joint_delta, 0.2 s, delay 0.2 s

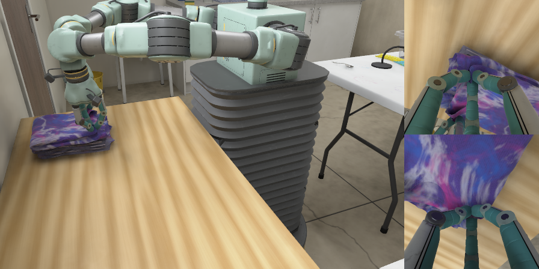R joints 101 18 -105 71 -98 89 -62, 600 -70 81, 2 15 -99, -8 -98 -15, 2, tips 0 -8 146, 7 3 146, -10 6 147. L joints 103 14 -110 66 -94 95 69, 585 69 84, -8 -9 -99, 63 76 -13, 4, tips 0 9 147, 8 -5 147, -10 -4 147. Torso joints 264. Base. Camera 582 949 509, -31 -82 -49, -93 36 0

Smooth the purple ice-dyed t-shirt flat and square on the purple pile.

R506510502531497498522498t500502499i498500499m507496496 L503508502521499497514496t500497499i493504496m504501498 B500500500
